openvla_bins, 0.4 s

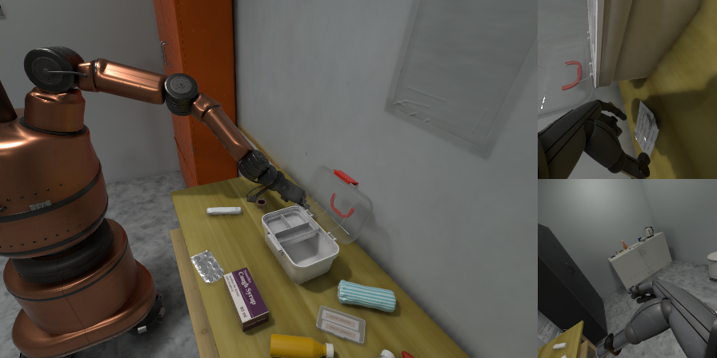R -525 24 355, 92 40 -3, -28 59 -75, 81, tips 13 -10 103, 18 89 104, 3 90 105, -11 90 102. L 92 84 911, 27 44 86, -85 -30 42, 41, tips 13 -3 98, 13 -76 99, 5 -37 63, -8 -34 56. Camera 589, 3 -84 -54

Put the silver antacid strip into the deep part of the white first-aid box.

128 128 128 128 128 128 255 128 128 128 128 128 128 128 128 128 128 128 128 127 148 131 128 128 128 130 128 128 128 128 128 128 128 128 128 128 128 128
